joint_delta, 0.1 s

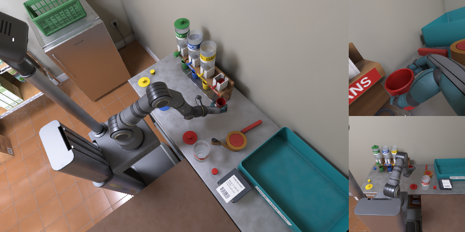R joints 19 48 6 115 8 -55 68, 589 -121 81, 86 30 -41, 33 -94 -1, 48, tips 13 7 105, 18 67 105, 3 68 105. Torso joints 586. Base. Camera 133 -492 1082, 17 42 -89, 81 -58 -12

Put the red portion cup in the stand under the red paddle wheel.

R397486554557771407415485t501514499i500491499m500495499 B500500500
